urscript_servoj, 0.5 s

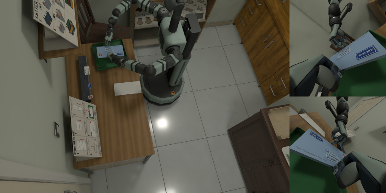R joints 92 48 91 96 38 -12 -98, 559 -96 915, 14 25 -96, 44 85 29, 0, tips 18 37 67, 15 39 103, 5 36 62, -8 33 55. L joints 118 32 48 98 6 -9 -73, 560 34 917, 15 -25 -96, -47 83 -29, 0, tips 18 -37 68, 14 -41 105, 5 -37 63, -8 -34 55. Torso joints 654. Base. Camera 588 1066 2589, -13 -35 -93, -98 19 7
servoj([1.6017, 0.8455, 1.5825, 1.6782, 0.6706, -0.2100, -1.7120]) # right
rq_move(255) # right
set_thumb([0.018, 0.037, 0.067]) # right
set_index([0.015, 0.039, 0.103]) # right
set_middle([0.005, 0.036, 0.062]) # right
set_ring([-0.008, 0.033, 0.055]) # right
servoj([2.0615, 0.5619, 0.8314, 1.7173, 0.1017, -0.1633, -1.2779]) # left
rq_move(255) # left
set_thumb([0.018, -0.037, 0.068]) # left
set_index([0.014, -0.041, 0.105]) # left
set_middle([0.005, -0.037, 0.063]) # left
set_ring([-0.008, -0.034, 0.055]) # left
set_torso([0.654])
set_base([0.000, 0.000, 0.0000])

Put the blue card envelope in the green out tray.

servoj([1.5989, 0.8472, 1.5678, 1.6390, 0.6615, -0.2933, -1.7732]) # right
set_thumb([0.018, 0.037, 0.068]) # right
set_index([0.012, 0.058, 0.107]) # right
set_middle([0.005, 0.037, 0.063]) # right
set_ring([-0.008, 0.033, 0.056]) # right
servoj([2.0586, 0.5367, 0.8469, 1.7647, 0.1135, -0.0688, -1.2261]) # left
set_index([0.011, -0.060, 0.107]) # left
